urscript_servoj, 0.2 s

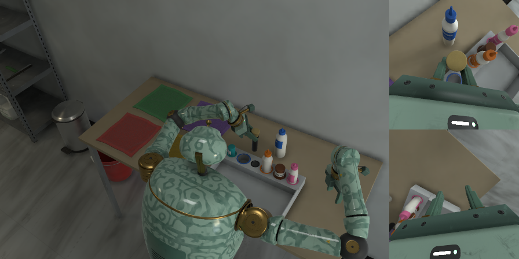R joints 146 83 -95 114 -140 157 -170, 419 -421 180, 0 0 -100, -67 -74 0, 52. L joints 104 23 -59 111 108 -104 61, 549 -12 174, 37 -49 -79, -82 -58 -2, 32. Torso joints 139. Base. Camera -519 -545 1379, 56 45 -70, 57 -82 -8
servoj([2.5414, 1.4426, -1.6523, 1.9978, -2.4361, 2.7384, -2.9671]) # right
rq_move(134) # right
servoj([1.8086, 0.4027, -1.0339, 1.9423, 1.8827, -1.8234, 1.0689]) # left
rq_move(180) # left
set_torso([0.139])
set_base([0.000, 0.000, 0.0000])

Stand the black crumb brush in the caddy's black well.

servoj([2.5400, 1.4421, -1.6519, 1.9983, -2.4352, 2.7364, -2.9649]) # right
servoj([1.7682, 0.3898, -1.0062, 2.0124, 1.9215, -1.8210, 1.0280]) # left
rq_move(189) # left
set_base([0.000, 0.000, 0.0001])
